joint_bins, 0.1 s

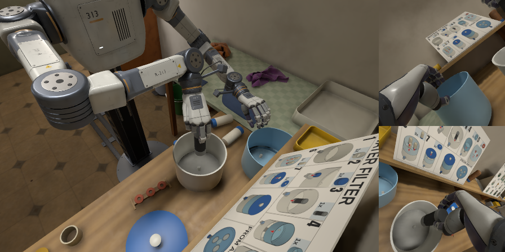R joints 85 7 -98 97 52 -102 119, 524 33 280, 1 0 -100, 87 -50 1, 33, tips 16 22 124, 24 69 125, 6 71 125, -10 43 56, -22 41 51. L joints 1 42 -19 96 129 -2 -89, 593 278 179, 68 -24 -69, -65 24 -72, 37, tips 15 -21 124, 21 -73 125, 4 -73 125, -12 -73 121, -27 -75 109. Torso joints 848. Base. Camera 803 -268 781, -49 44 -75, 68 73 -2

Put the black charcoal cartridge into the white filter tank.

127 127 128 129 128 127 130 49 128 128 128 128 128 128 128 128 128 128 128 128 128 128 128 128 128 128 128 128 128 128 98 128 128 128 128 128 128 128 128 128 128 128 128 128 128 128 128 128 128 128
